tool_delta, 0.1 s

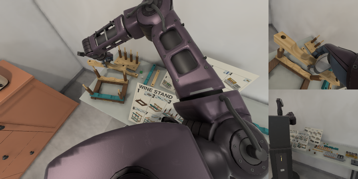R -174 433 399, -4 100 -9, 18 9 98, 19, tips 12 23 104, 19 55 106, 5 56 105, -8 36 47, -18 35 43. Base. Camera 643, 0 89 45, 100 0 0

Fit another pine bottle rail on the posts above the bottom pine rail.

R501501507500499501485t502515496i499491497m499493498r500500500l501499501 B500500500
